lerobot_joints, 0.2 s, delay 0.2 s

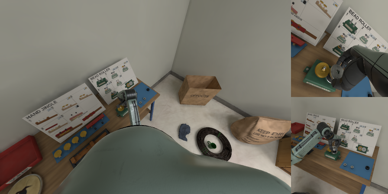R joints -1 7 116 15 -89 -22, 574 74 112, 0 -2 -100, 89 45 -1, 51, tips 20 20 149, 30 90 150, 8 89 150, -14 51 67. Torso joints 679. Camera 100 -15 841, 55 -12 -82, -21 -98 0
{"j1.pos": -0.7, "j2.pos": 6.9, "j3.pos": 116.4, "j4.pos": 14.7, "j5.pos": -89.4, "j6.pos": -22.2, "grip.pos": 44, "thumb_x.pos": 19.7, "thumb_y.pos": 19.9, "thumb_z.pos": 148.6, "index_x.pos": 30.5, "index_y.pos": 90.1, "index_z.pos": 149.5, "middle_x.pos": 8.1, "middle_y.pos": 89.3, "middle_z.pos": 150.2, "ring_x.pos": -13.5, "ring_y.pos": 51.3, "ring_z.pos": 67.4, "t1.pos": 678.7}

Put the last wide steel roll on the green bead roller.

{"j1.pos": -0.8, "j2.pos": 5.4, "j3.pos": 114.5, "j4.pos": 14.6, "j5.pos": -85.8, "j6.pos": -23.2, "grip.pos": 31, "thumb_x.pos": 20.6, "thumb_y.pos": 39.6, "thumb_z.pos": 145.5, "index_x.pos": 29.6, "index_y.pos": 82.5, "index_z.pos": 148.5, "middle_x.pos": 7.9, "middle_y.pos": 78.8, "middle_z.pos": 146.5, "ring_x.pos": -13.5, "ring_y.pos": 50.5, "ring_z.pos": 67.9, "t1.pos": 678.8}
